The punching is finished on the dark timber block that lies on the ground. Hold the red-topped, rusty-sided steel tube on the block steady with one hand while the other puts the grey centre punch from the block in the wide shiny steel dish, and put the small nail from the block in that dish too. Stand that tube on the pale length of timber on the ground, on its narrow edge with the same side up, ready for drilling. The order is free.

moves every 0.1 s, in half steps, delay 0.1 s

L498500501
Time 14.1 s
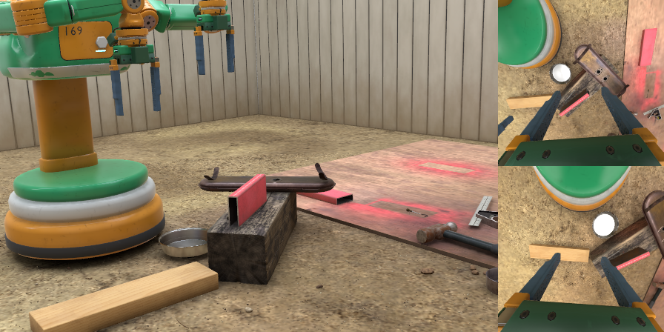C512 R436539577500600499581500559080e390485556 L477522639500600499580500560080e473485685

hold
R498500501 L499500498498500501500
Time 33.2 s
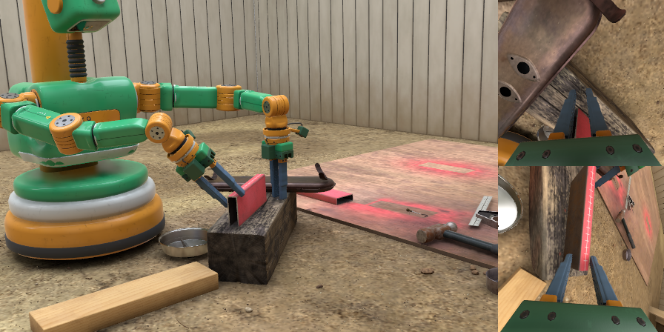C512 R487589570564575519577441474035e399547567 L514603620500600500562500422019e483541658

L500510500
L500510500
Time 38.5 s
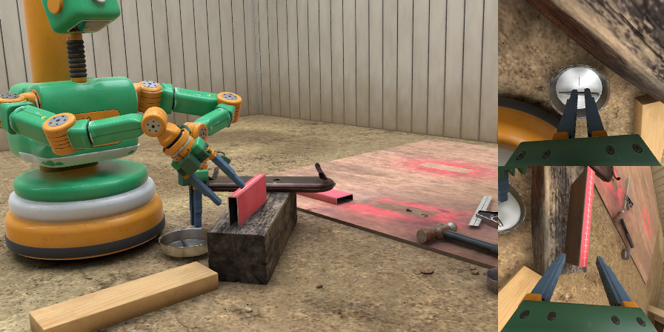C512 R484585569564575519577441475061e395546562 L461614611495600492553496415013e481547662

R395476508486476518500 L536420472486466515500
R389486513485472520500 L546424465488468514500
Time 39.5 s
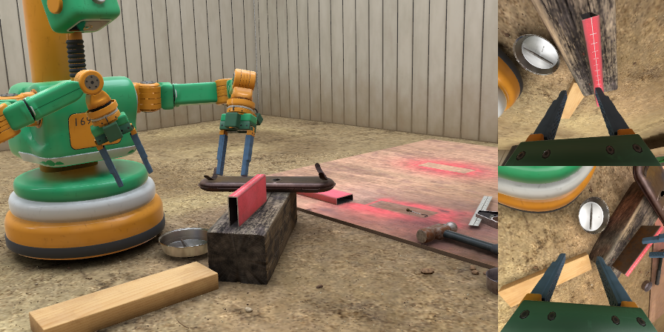C512 R428575574529594515591468527061e368537545 L487579592483590459592499460060e482537663

R462496502495490511500 L529504482
R485498503 L513500493497494500500
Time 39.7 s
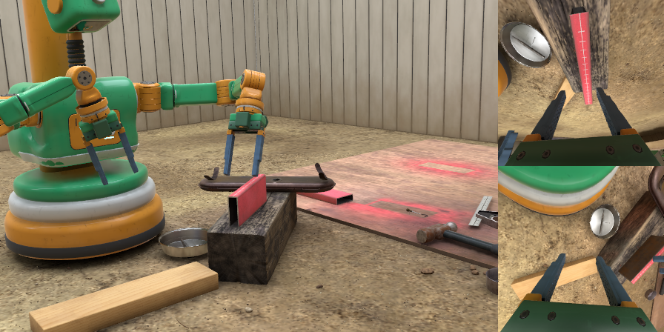C512 R421574575524596513590473534061e366536545 L492579589484587454595501468060e482538662

R497500502
hold
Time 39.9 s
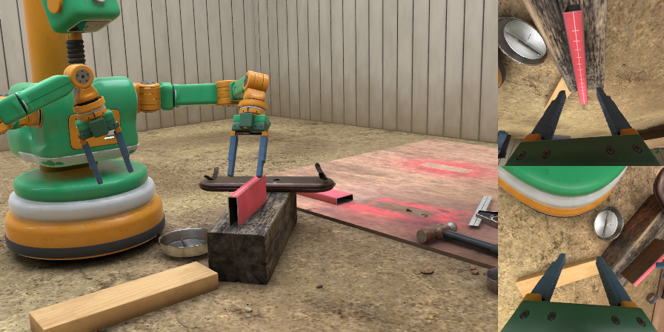C512 R420574575521597513590476535061e366535545 L494579588485587452596501471060e482538661

L500504500499500498484
L501520502
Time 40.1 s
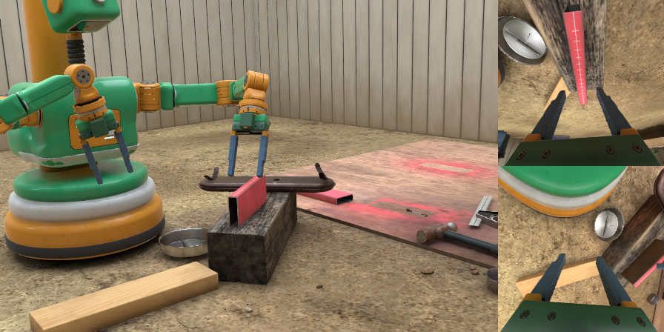C512 R420574575521597513590476535061e366535545 L494579588485587452596500471060e482538662

L502538503
L502552503
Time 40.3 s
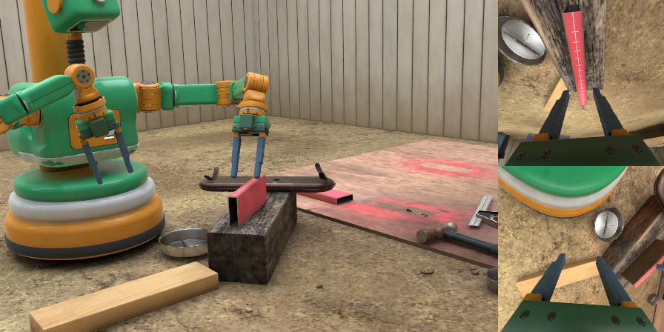C512 R420574575521597513590476535061e366535545 L494581588485586452596500471044e482539662

L500560503
L498552501
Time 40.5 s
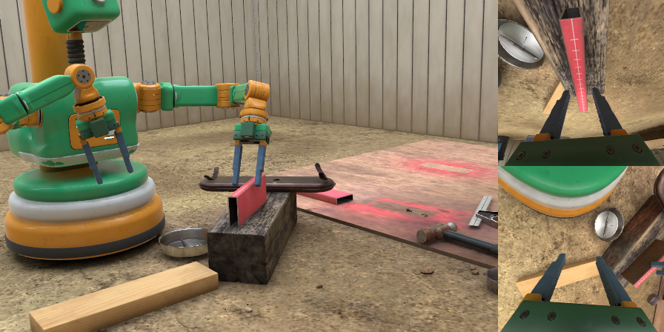C512 R420574575521597513590476535061e366535545 L494587588485586452596500471044e482540663

L498538501
L500520503
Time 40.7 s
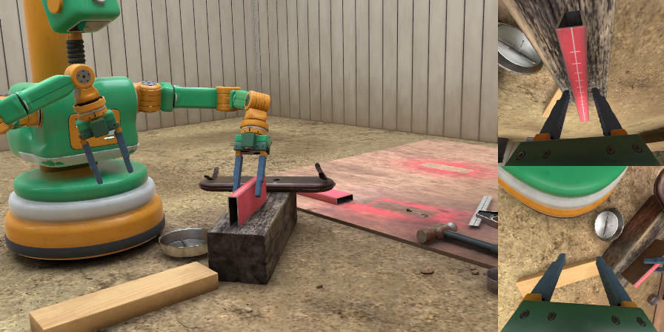C512 R420574575521597513590476535061e366535545 L494593589485586452596500471044e482542663

hold
L500500500
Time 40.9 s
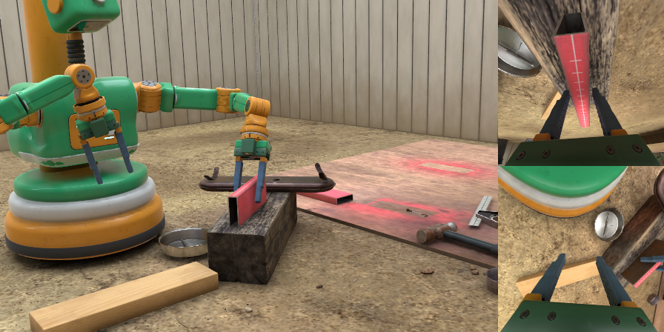C512 R420574575521597513590476535061e366535545 L494595589486586452596500471044e482543663

L500498500500500497460
L500498500500500500460
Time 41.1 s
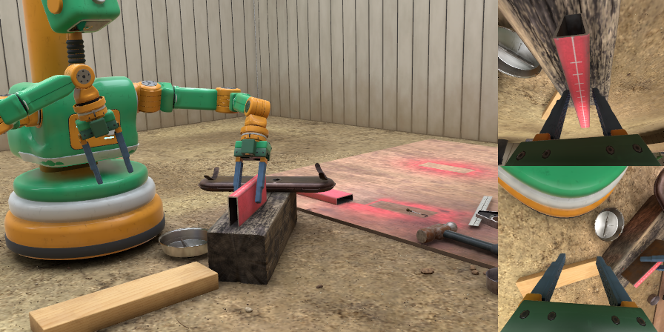C512 R420574575521597513590476535061e366535545 L494596589486587452596500471044e482543663

L500498500500500500460
hold
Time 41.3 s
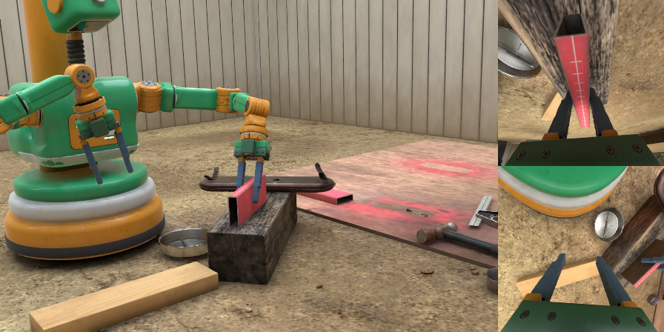C512 R420574575521597513590476535061e366535545 L495595589486587452596499471023e482543663

L499496498
L500476500
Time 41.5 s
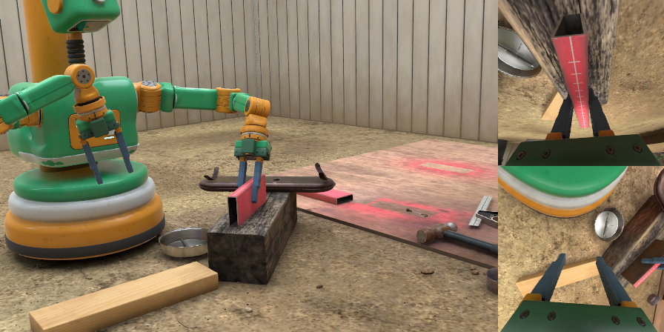C512 R420574575521597513590476535061e366535545 L494595589486587452596500471024e482543663

L500458500
L500460500
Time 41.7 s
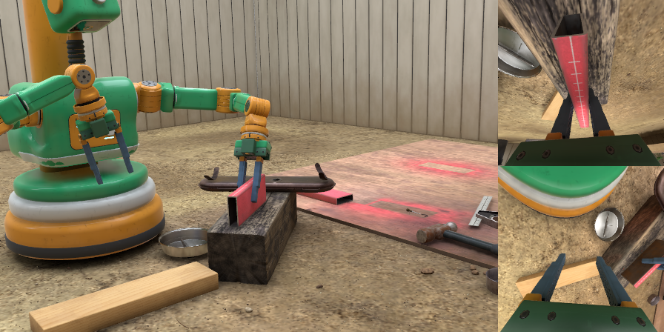C512 R420574575520597513590476535061e366535545 L494594589486587453596500471024e482542663

L500476500
hold
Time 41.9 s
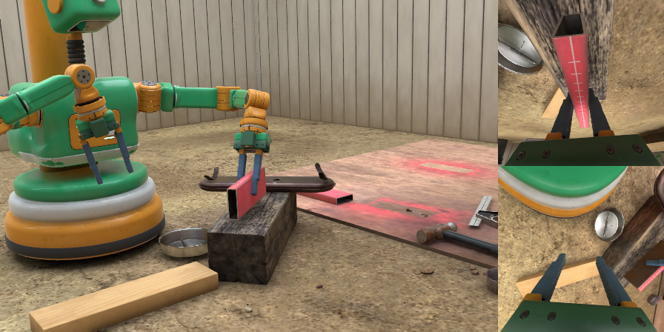C512 R420574575521597513590476535061e366535545 L494590589486587453596499471024e482541663

hold
L473492487499504498500
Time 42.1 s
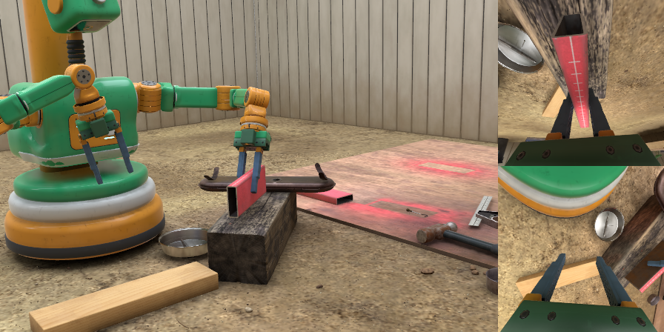C512 R420574575521597513590476535061e366535545 L494589589486587452596500471024e482541663

L446488472499510498500
L425486460499518498500e505496472
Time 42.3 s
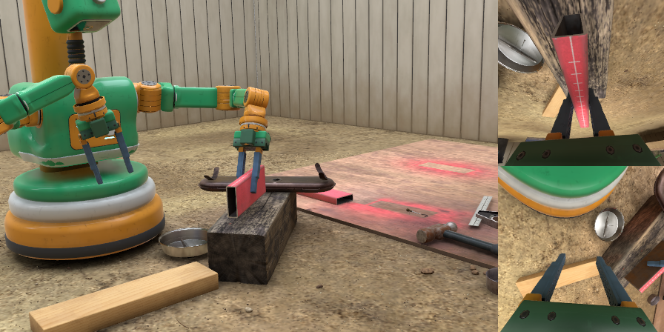C512 R420574575521597513590476535061e366535545 L493589588486587452595499470024e482541663

L411484455497522500500e505496462
L404482451497522500500e503498453
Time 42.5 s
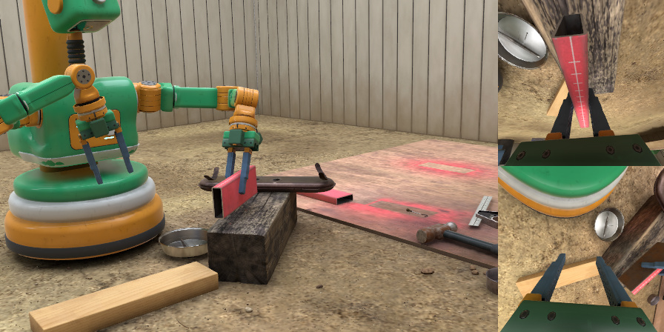C512 R420574575521597513590476535061e366535545 L483588582483587454593498463024e483541658

L405484453498522501500e502498447
L406484451498522501500
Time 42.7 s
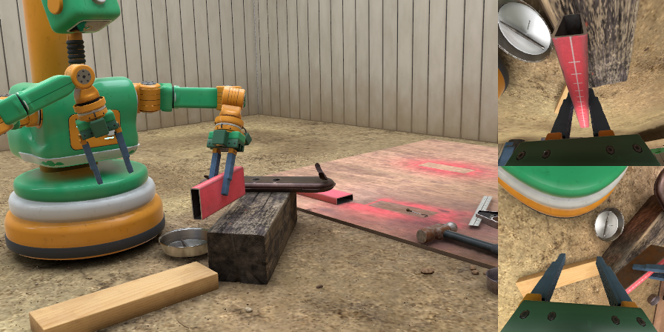C512 R420574575521597513590476535061e366535545 L475587578481587454590498457024e483541655

L406484451497522500500
L408492447496522498500
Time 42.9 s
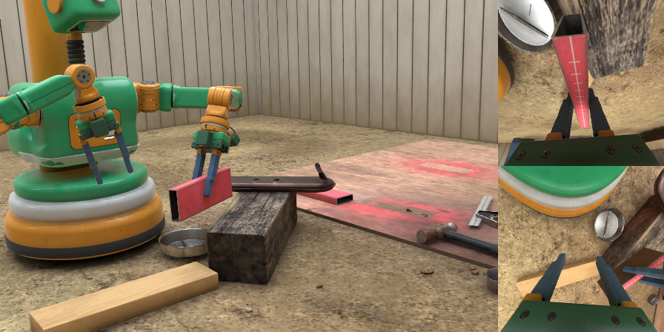C512 R420574575520597513590476535061e366535545 L466586573477587456587498451024e483541649

L413502444497522500500
L423518437497524500500
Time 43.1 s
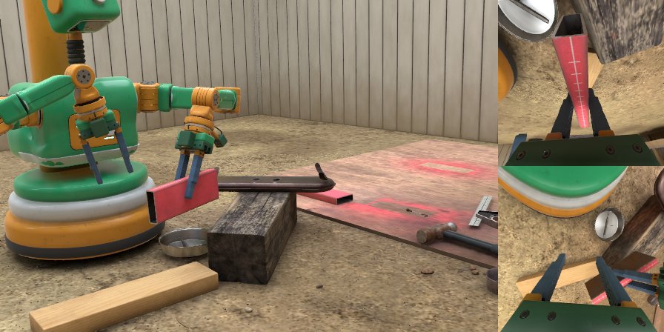C512 R420574575521597513590476535061e366535545 L456586567475587458583497444024e482541641

L435530433496524501500
L450544430494522499500
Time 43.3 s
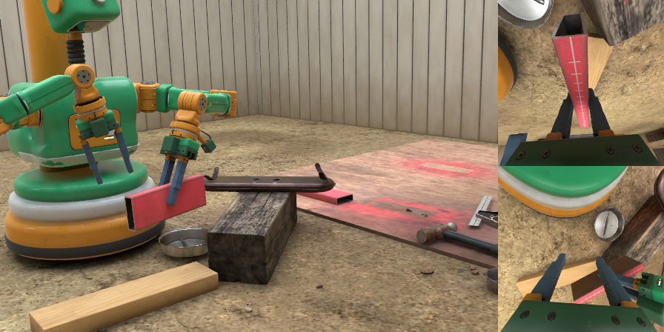C512 R420574575521597513590476535061e366535545 L446589559470587461576497435024e477543628

L459556429496520498500
L469560429496520498500
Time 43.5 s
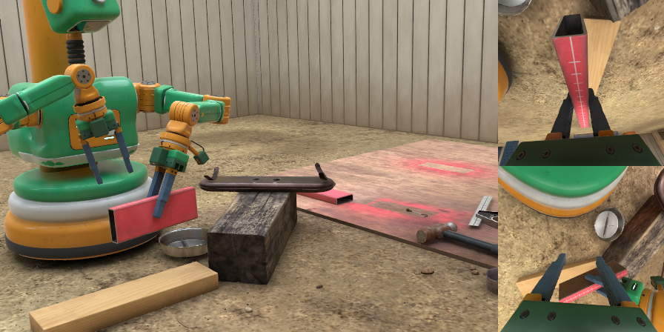C512 R420574575521597513590476535061e366535545 L442593553467586462572497430024e474545624

L476560431496518498500
L483554448496512498500
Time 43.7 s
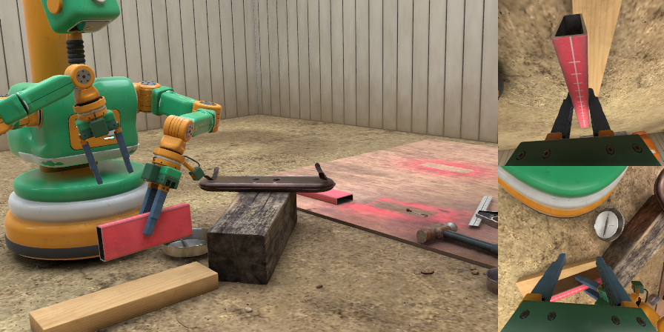C512 R420574575521597513590476535061e366535545 L438601545464586465566496425024e467548616

L491548467498508497500
L498540484498504497500
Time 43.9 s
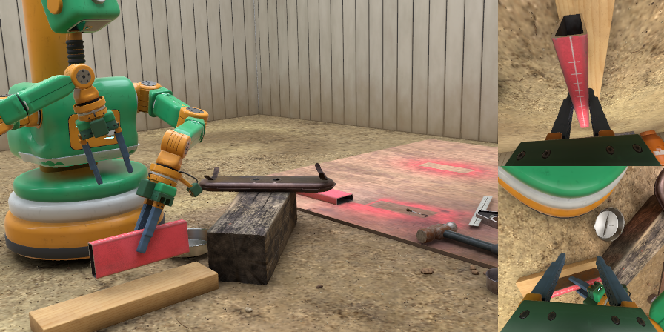C512 R420574575521597513590476535061e366535545 L436609539462586466561496421024e457552609

L499534496
L500520500
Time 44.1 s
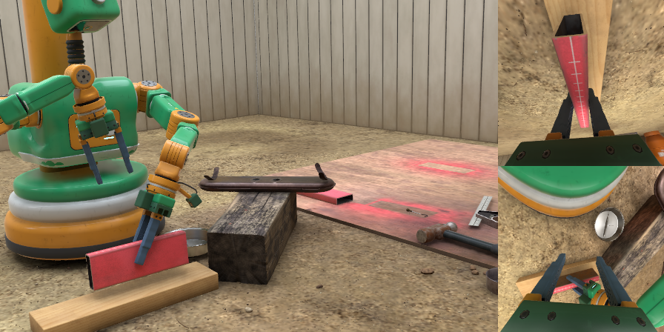C512 R420574575521597513590476535061e366535545 L435614538463586466560495420024e454554608

hold
hold
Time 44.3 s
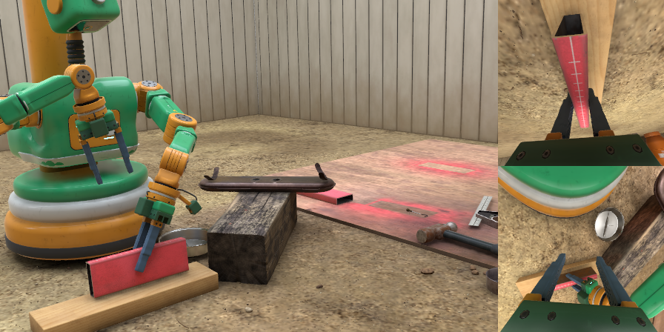C512 R420574575521597513590476535061e366535545 L435616538463586466560495420024e454554608

hold
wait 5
L500500500
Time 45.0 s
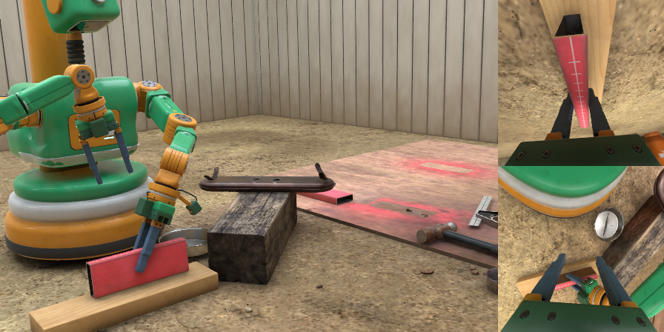C512 R420574575521597513590476535061e366535545 L435616538463586466560495420024e454554608

L500504500
L501506502
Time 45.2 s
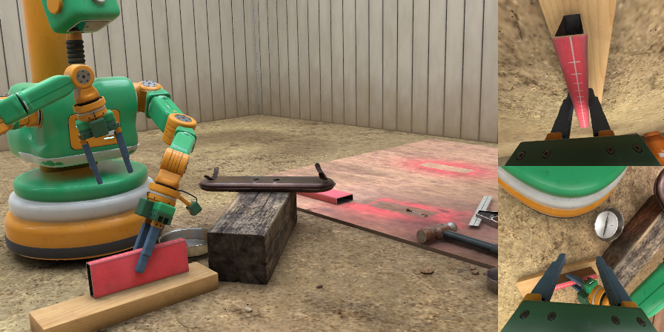C512 R420574575521597513590476535061e366535545 L435616538462586466560495420024e453554608

L501496502500500500500
hold
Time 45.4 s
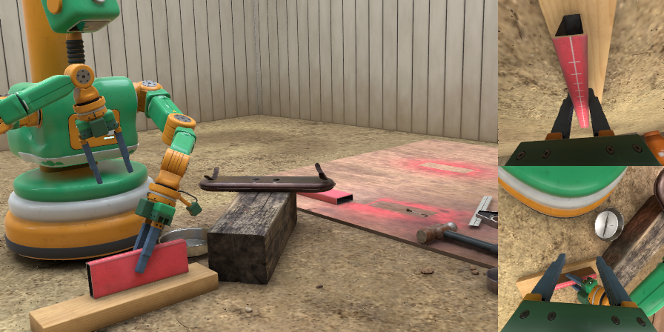C512 R419574575521597513590476535061e366535545 L435616538462586466560495420024e453554607

L500496500499500498500
hold
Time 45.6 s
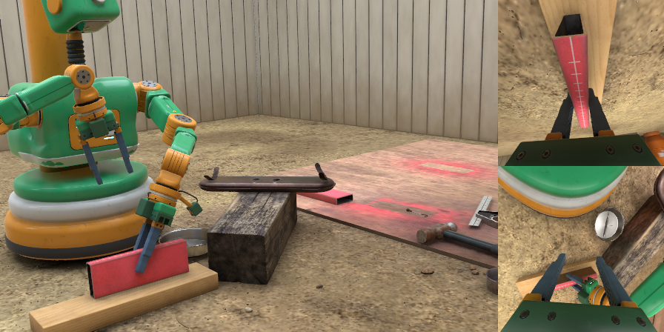C512 R420574575521597513590476535061e366535545 L435616538462586466560495420024e454554608

hold
hold
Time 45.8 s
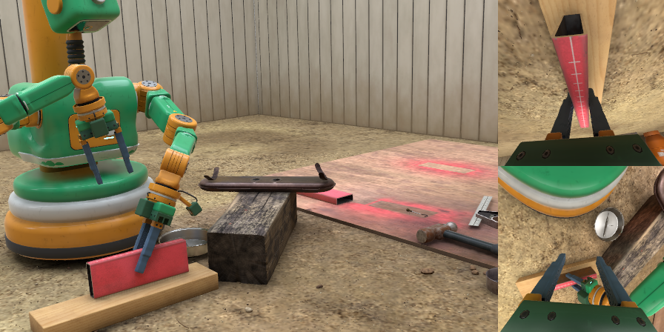C512 R420574575521597513590476535061e366535545 L435616538462586466560495420024e454555608

L500500500502500499535
L502500499
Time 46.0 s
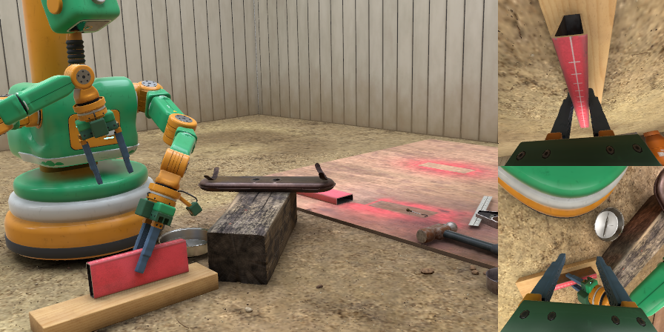C512 R420574575521597513590476535061e366535545 L435616538462586466560495420025e453554608

L500500500500500497500
L501500502
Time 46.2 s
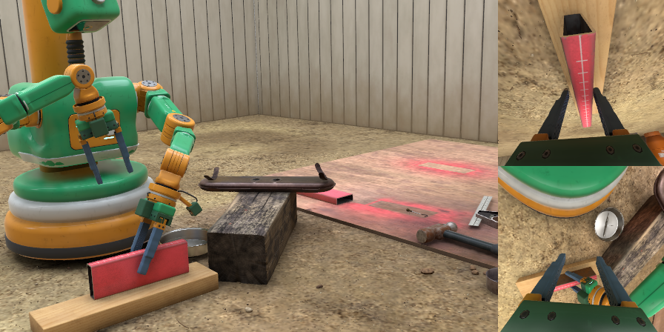C512 R420574575521597513590476535061e366535545 L435616537463586466560495420059e453554607

L501498502
L503482505
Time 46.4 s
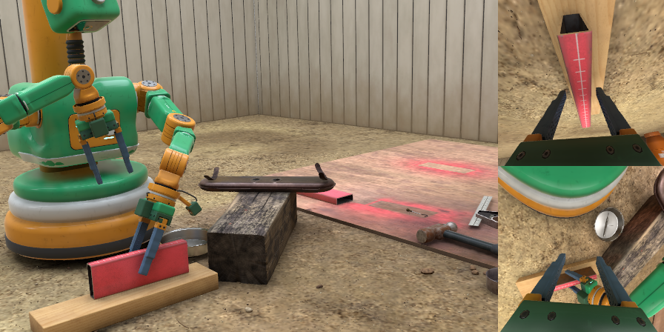C512 R420574575521597513590476535061e366535545 L435616537463587466560495420059e453554607

L507462510
L512442513
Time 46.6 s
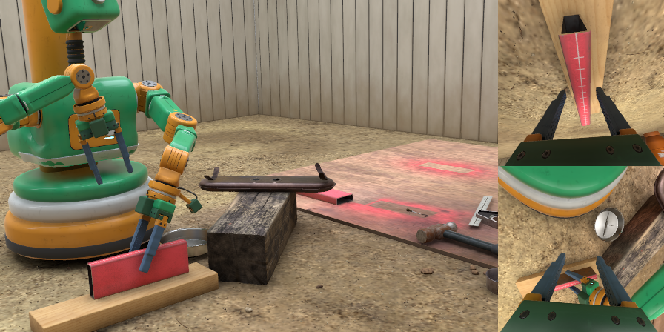C512 R420574575521597513590476535061e366535545 L436613538463587466560494420059e454554608

L516430516
L516424516
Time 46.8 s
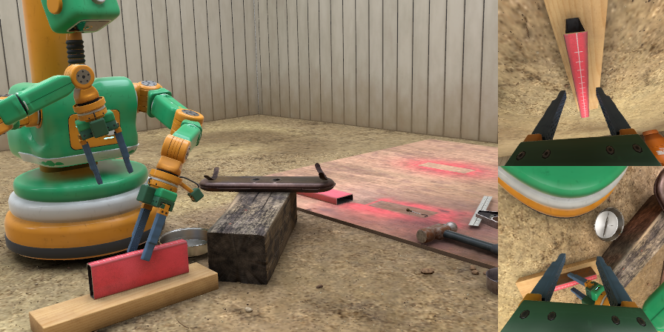C512 R420574575521597513590476535061e366535545 L437607539463587466560494420059e458552610

L514426517
L512440513501500502500
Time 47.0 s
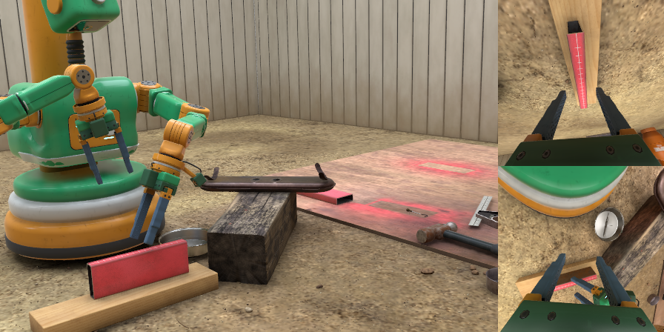C512 R420574575521597513590476535061e366535545 L440597541463586466560494420059e463547612

L509456509
L503476505
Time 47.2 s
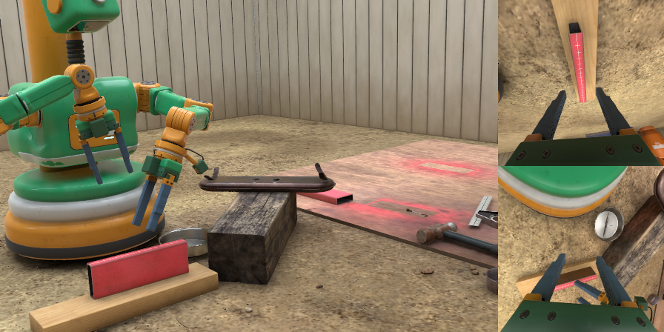C512 R420574575521597513590476535061e366535545 L440593542463586466560494420059e464546613

L500490503500500500500
hold
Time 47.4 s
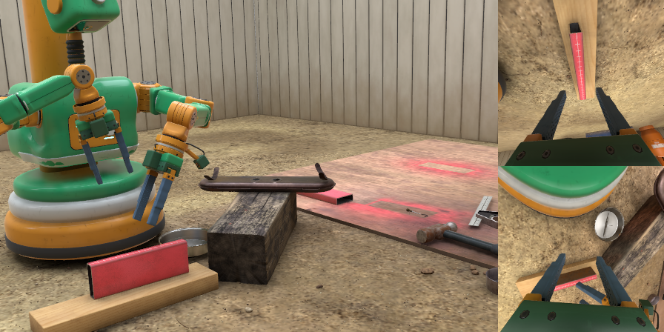C512 R420574575521597513590476535061e366535545 L441591542463586466560494420059e465544613

L500500500
hold
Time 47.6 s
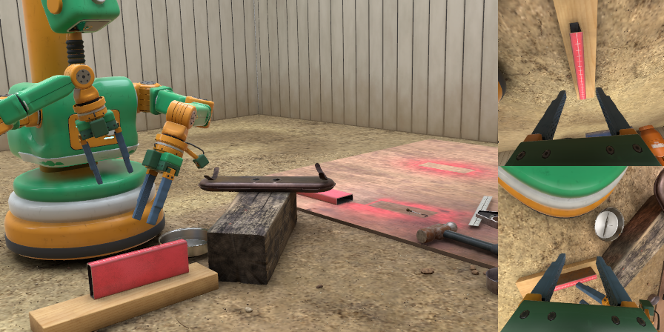C512 R420574575521597513590476535061e366535545 L441591542463586466560494420059e465544613

hold
hold
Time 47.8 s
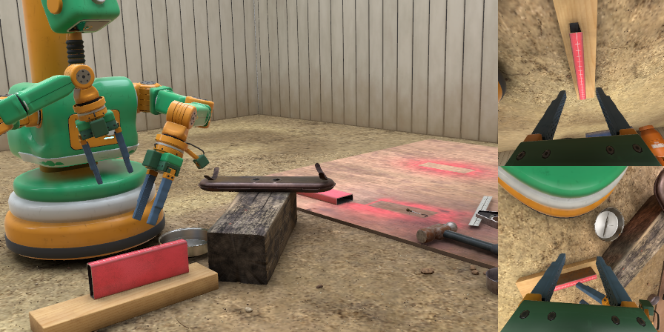C512 R420574575521597513590476535061e366535545 L441591542463586466560494420059e465544613

hold
hold
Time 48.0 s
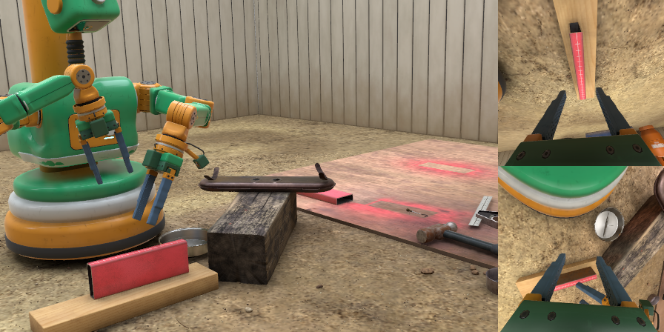C512 R420574575521597513590476535061e366535545 L441591542463586466560494420059e465544613

hold
hold
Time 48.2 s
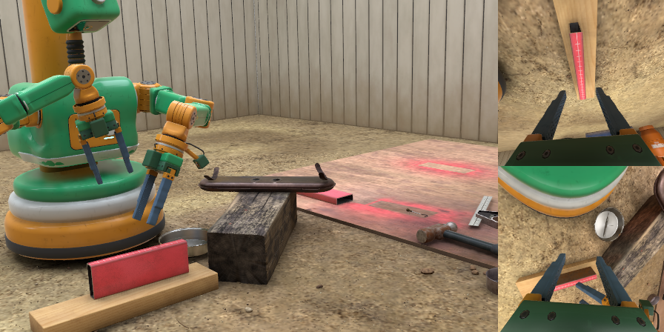C512 R420574575521597513590476535061e366535545 L441591542463586466560494420059e465544613

hold
hold
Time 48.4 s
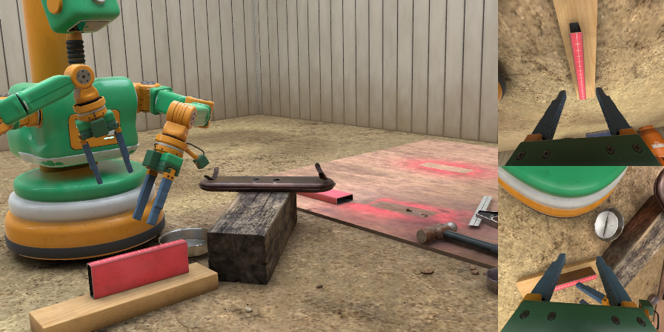C512 R420574575521597513590476535061e366535545 L441591542463586466560494420059e465544613

done
